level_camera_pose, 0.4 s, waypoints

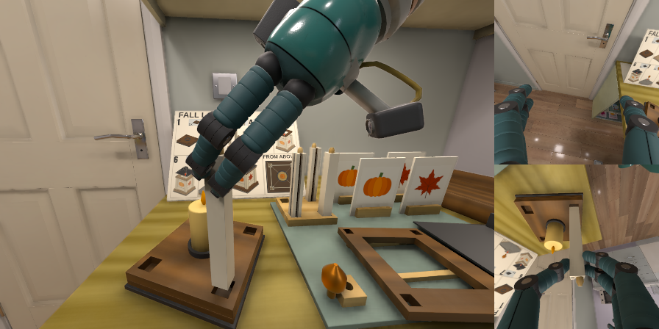R -23 43 153, -62 77 16, -27 -2 -96, 15, tips 0 -16 145, 12 16 146, -12 16 147. L -472 -102 117, -15 64 75, 98 -1 21, 126, tips 0 75 145, 12 -74 147, -12 -74 147. Base. Head 0 14. Camera 215, 0 24 97, 100 0 0
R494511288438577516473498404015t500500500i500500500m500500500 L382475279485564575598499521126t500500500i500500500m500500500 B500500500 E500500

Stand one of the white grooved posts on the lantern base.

R494513289438577515475499403000t500513495i500489497m500491496
